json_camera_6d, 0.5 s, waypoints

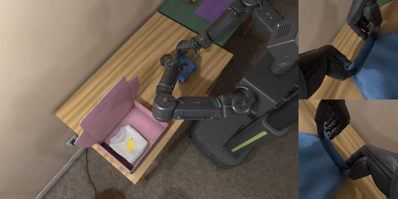R 186 -277 1297, -7 35 93, -93 -37 7, 4, tips 13 28 105, 17 46 106, 3 44 106, -10 38 103, -23 40 92. L 112 -212 1271, 0 28 96, 32 91 -27, 4, tips 13 -28 105, 17 -46 106, 3 -44 106, -11 -39 103, -24 -40 92. Base. Camera 1116, -4 -40 -92
{"right": {"position": [0.186, -0.277, 1.297], "rotation": [-0.365, 0.861, -0.355, -0.928, -0.366, 0.065], "gripper": 0.004, "thumb": [0.013, 0.028, 0.105], "index": [0.017, 0.046, 0.106], "middle": [0.003, 0.044, 0.106], "ring": [-0.010, 0.038, 0.103], "little": [-0.023, 0.040, 0.092]}, "left": {"position": [0.112, -0.212, 1.271], "rotation": [0.948, -0.305, 0.089, 0.318, 0.909, -0.270], "gripper": 0.004, "thumb": [0.013, -0.028, 0.105], "index": [0.017, -0.046, 0.106], "middle": [0.003, -0.044, 0.106], "ring": [-0.011, -0.039, 0.103], "little": [-0.024, -0.040, 0.092]}, "base": [0.000, 0.000, 0.000]}

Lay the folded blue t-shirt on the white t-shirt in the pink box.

{"right": {"position": [0.226, -0.297, 1.131], "rotation": [-0.358, 0.862, -0.359, -0.933, -0.313, 0.176], "gripper": 0.000, "thumb": [0.014, 0.043, 0.100], "index": [0.017, 0.036, 0.103], "middle": [0.004, 0.038, 0.104], "ring": [-0.010, 0.038, 0.103], "little": [-0.023, 0.040, 0.092]}, "left": {"position": [0.150, -0.230, 1.105], "rotation": [0.944, -0.315, 0.093, 0.326, 0.863, -0.385], "gripper": 0.001, "thumb": [0.014, -0.044, 0.100], "index": [0.017, -0.035, 0.102], "middle": [0.004, -0.040, 0.104], "ring": [-0.011, -0.038, 0.102], "little": [-0.023, -0.040, 0.092]}, "base": [0.000, 0.000, 0.000]}
